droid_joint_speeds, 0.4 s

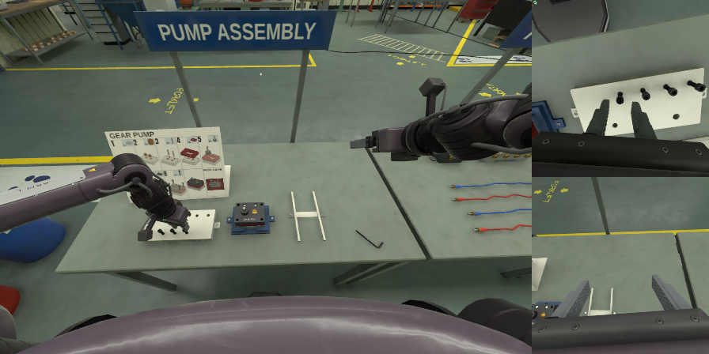R joints 122 87 -96 136 -75 -12 -46, 477 -297 367, 70 6 -71, 8 -100 0, 92. L joints 81 66 -100 115 -75 -11 122, 391 284 83, 0 0 -100, 26 97 0, 32. Torso joints 850. Base. Camera 130 -3 674, 62 -2 -78, -4 -100 0

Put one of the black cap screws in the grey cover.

[0.00, 0.00, 0.00, 0.00, 0.00, 0.00, 0.00, 0.17, -0.04, 0.00, 0.02, -0.01, 0.01, -0.02, -0.02, 0.71, 0.000, 0.000, 0.000, 0.000]
